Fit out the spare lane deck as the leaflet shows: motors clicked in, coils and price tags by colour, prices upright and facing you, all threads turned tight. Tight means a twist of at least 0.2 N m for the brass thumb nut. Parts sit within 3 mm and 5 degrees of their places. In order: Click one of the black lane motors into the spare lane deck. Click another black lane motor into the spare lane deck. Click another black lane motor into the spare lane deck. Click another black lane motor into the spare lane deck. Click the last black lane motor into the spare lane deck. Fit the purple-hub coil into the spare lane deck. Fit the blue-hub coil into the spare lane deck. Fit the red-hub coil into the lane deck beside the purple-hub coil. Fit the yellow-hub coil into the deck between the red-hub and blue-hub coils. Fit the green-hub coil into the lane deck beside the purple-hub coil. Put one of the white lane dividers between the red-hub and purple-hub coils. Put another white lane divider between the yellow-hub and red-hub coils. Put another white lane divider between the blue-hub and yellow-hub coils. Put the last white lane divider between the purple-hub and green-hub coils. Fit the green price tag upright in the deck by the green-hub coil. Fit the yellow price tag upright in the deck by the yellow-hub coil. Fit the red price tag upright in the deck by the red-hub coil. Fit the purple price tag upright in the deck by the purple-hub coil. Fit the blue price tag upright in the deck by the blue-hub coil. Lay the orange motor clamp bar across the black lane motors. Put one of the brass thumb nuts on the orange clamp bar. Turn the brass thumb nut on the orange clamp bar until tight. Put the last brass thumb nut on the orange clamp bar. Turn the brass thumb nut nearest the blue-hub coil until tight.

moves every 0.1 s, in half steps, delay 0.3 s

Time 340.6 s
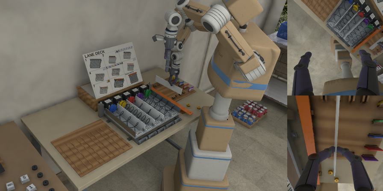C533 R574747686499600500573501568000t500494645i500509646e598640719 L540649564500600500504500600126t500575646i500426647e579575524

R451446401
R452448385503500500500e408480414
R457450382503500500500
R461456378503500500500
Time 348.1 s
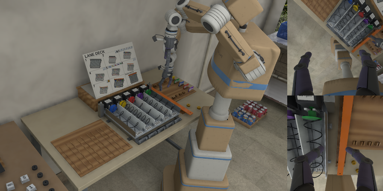C533 R558741661497600504573499568061t500460646i500538646e576639698 L540649564500600500504500600126t500575646i500426647e579575524

R549516619497500500500e579490573
R554516615e586498565
R558516614499500498500e591500559
R561516615
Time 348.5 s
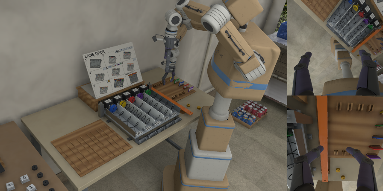C533 R567745686498600502573500568062t500460646i500539646e592637716 L540649564500600500504500600126t500575646i500426647e578575523

R565516617499500498500
R563516608
R557518597
R548522579500500500500
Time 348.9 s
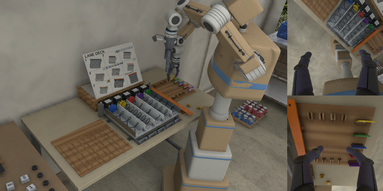C533 R579749710500600501573500568063t500460646i500539646e611637726 L540649564500600500504500600126t500575646i500426647e579575523

R532530548
R518534524
R506522505
hold
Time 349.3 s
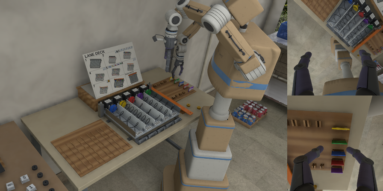C533 R589755727500600500573500568063t500460646i500539646e619637729 L540649564500600500504500600126t500575646i500426647e578576523

hold
hold
hold
hold
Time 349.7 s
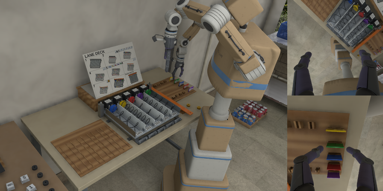C533 R589758728500600500573500568063t500460646i500539646e617639728 L539649564500600500504500600126t500575646i500426647e578576523

R499496496
hold
hold
hold
R505512496
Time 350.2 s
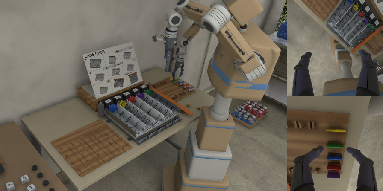C533 R589758727500600500573500568063t500460646i500539646e617639728 L540649564500600500504500600126t500575646i500426647e578576523

R508528497
R506530495
R503520498
R503508498
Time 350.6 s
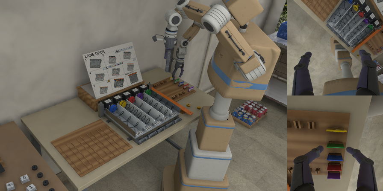C533 R590761727500600500573500568063t500460646i500539646e616641727 L540649564500600500504500600126t500575646i500426647e578576523

hold
hold
hold
R500498497t500505500i500495500
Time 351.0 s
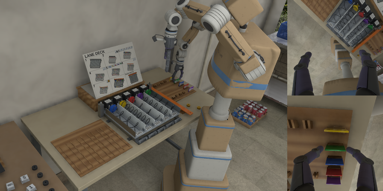C533 R590764727500600500573500568063t500460646i500539646e614643726 L540649564500600500504500600126t500575646i500426647e578575523

R500500497
Rt500505500i500495500
Rt500505500i500495500
R502496499t500501500i500499500
R502492499t500507499i500490499
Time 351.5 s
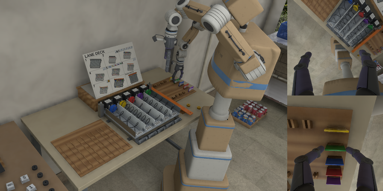C533 R590765727500600500573500568055t500464646i500536646e614643726 L540649564500600500504500600126t500575646i500426647e578576523

R502476499t500513497i500480496
R500456497t500517496i500474493
R502434496
R501422492t500518496i500474493
R493432475
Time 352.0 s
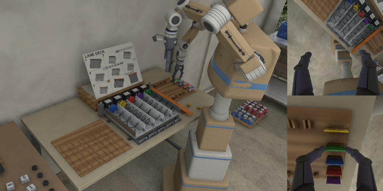C533 R590762727500600500573500568051t500466646i500533647e616640727 L540649564500600500504500600126t500575646i500426647e579575523

R481450452497500500500
R464468421496500501500
R452476398497500502500
R448480384497500502500
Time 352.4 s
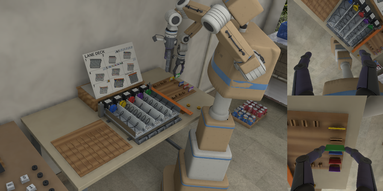C533 R588749724499600500573500568050t500466646i500533646e622634730 L540649564500600500504500600126t500575646i500426647e578576523

R447480379495500504500
R450482382495500504500
R448482381495500504500
R451480378495500504500
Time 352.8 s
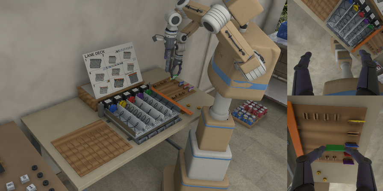C533 R578744703498600498573503568050t500466646i500533646e611636727 L539649564500600500504500600126t500575646i500426647e578576524

R455480376496500505500e415512442
R463480374496500505500e416510434
R472480372496500505500e421512427
R484480371494500505500e429512421
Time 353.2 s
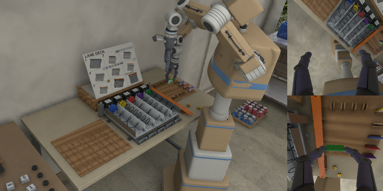C533 R567741679495600495573507568050t500466646i500533646e594639717 L540649564500600500504500600126t500575646i500426647e579575524

R495482372494500505500
R505482372495500504500
R515486369495500504500
R525488369496502505500
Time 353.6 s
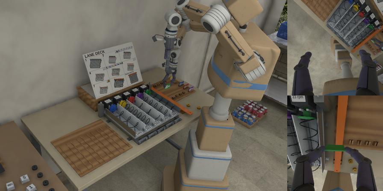C533 R561737650491599491572513568050t500466646i500533646e579641702 L539649564500600500504500600126t500575646i500426647e579575524

R537490375496502505500
R548492382495500504500
R554498390495500504500
R551518412496500505500
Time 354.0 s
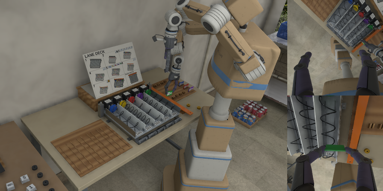C533 R564735627488599489572516567050t500466646i500533646e569646680 L540649564500600500504500600126t500575646i500426647e579575524

R546544432e508540428
R536572452e519552450
R527586469498500501500
R518580484
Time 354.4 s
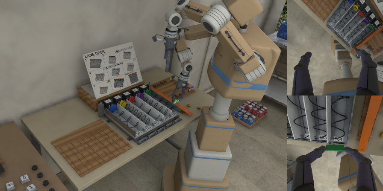C533 R574738606485598487572520567050t500466646i500533646e568652660 L540649564500600500504500600126t500575646i500426647e579575524

R509562495
R501532502
R500510503
hold
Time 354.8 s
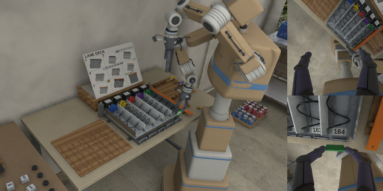C533 R579754600485598487572520567050t500466646i500533646e573663655 L540649564500600500504500600126t500575646i500426647e579575524

hold
hold
hold
R504498502
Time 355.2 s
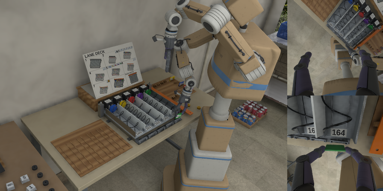C533 R579757600485598486572521567050t500467646i500533646e574663656 L540649564500600500504500600126t500575646i500426647e579575524

hold
hold
hold
R503506500501500502500
R501514502502500503500
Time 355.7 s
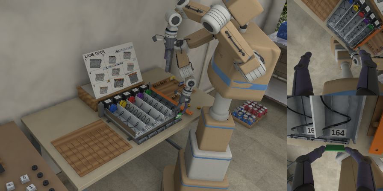C533 R579757600485598486572521567050t500467646i500533646e574664656 L540649564500600500504500600126t500575646i500426647e579575524

R501518502502502503500
R501512502
R501506504
R499500508
R501498512502500499500
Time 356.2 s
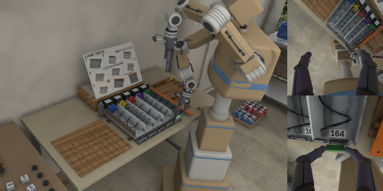C533 R579760600483598488572521566050t500467646i500533646e575665655 L540649564500600500504500600126t500575646i500426647e579575524

R507500509505500496500
R505502504510500490500
R500506497515498486500
R498508494518500481500
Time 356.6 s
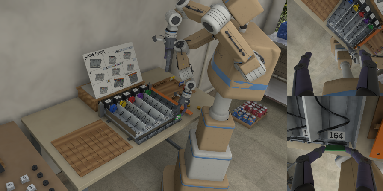C533 R579761602484598488572520566050t500466646i500533646e575665656 L540649564500600500504500600126t500575646i500426647e579575524

R497508492518500481500
R501510494511500489500
R502510496
hold
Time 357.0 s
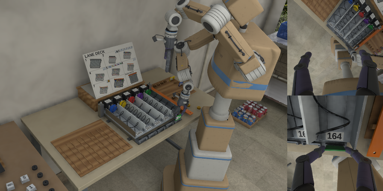C533 R578763602495600498573505568050t500466646i500533646e576665647 L539649564500600500504500600126t500575646i500426647e579575524

hold
hold
hold
hold
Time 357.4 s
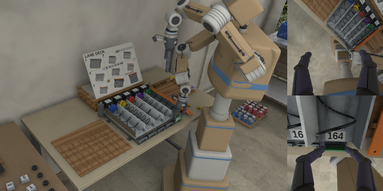C533 R579765601498600502573500568050t500466646i500533646e576666645 L540649564500600500504500600126t500575646i500426647e579575524

Rt500514497i500480495
R503496500t500505499i500493499
Rt500499500i500501500
R503492500t500497500i500503500
R501476502t500495500i500504500
R501452502t500494500i500505500
R499422506t500496500
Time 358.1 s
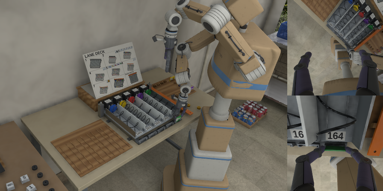C533 R579764601498600502573500568053t500465646i500535647e576665645 L540649564500600500504500600126t500575646i500426647e579575524

R498402514t500499500i500502500e461430515
R493410533e457414523
R488428557e463422544
R480458586e477450581
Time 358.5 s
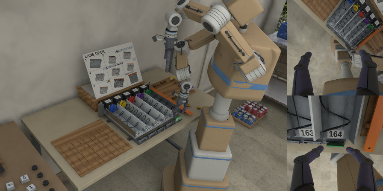C533 R578753602497600501573501568063t500459646i500539647e571657648 L540649564500600500504500600126t500575646i500426647e579575524

R473482609500500497500e489468607
R468494626e503478624
R471498626e517484626
R472498628e531488628
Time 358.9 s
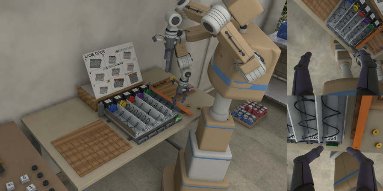C533 R574741618498600501573501568063t500460646i500539647e566645663 L540649563500600500504500600126t500575646i500426647e579575524

R473502629
R481506629
R489510630
R502514630499500498500
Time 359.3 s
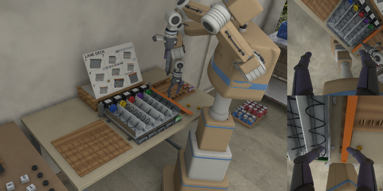C533 R568741641498600501573501568063t500460646i500539647e572643688 L539649564500600500504500600126t500575646i500426647e578575523

R511514625
R519514629
R524514626
R528514628e571486556
